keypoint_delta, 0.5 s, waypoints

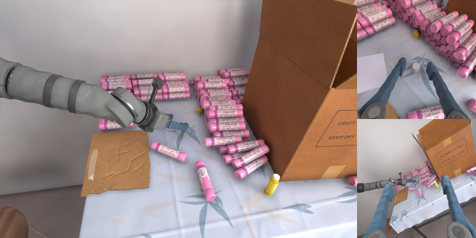R 248 197 -15, -12 7 99, 93 36 9, 124. L 5 447 546, 52 64 57, 74 0 -68, 54. Camera 491, 2 62 78, 100 -3 0

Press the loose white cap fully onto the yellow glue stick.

R500500500 L507520507
